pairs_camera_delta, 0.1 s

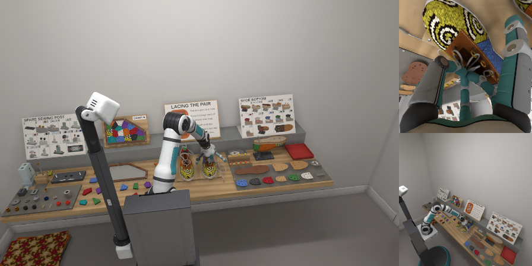R 81 174 1791, 25 60 76, 7 -79 61, 1, tips 0 -10 133, 99 -32 140, 7 8 133, -4 3 135, -99 -32 140. Base. Camera 1203, -5 -85 -53

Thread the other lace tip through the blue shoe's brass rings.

position x=+0 y=+0 z=+0 grip=-1 thumb thumb_x=+0 thumb_y=+3 thumb_z=-2 index index_x=+2 index_y=-1 index_z=-1 middle middle_x=-3 middle_y=-3 middle_z=-3 ring ring_x=+3 ring_y=-2 ring_z=-2 little little_x=-2 little_y=-1 little_z=-1 | base forward=+0 left=+0 turn_left=+0.0
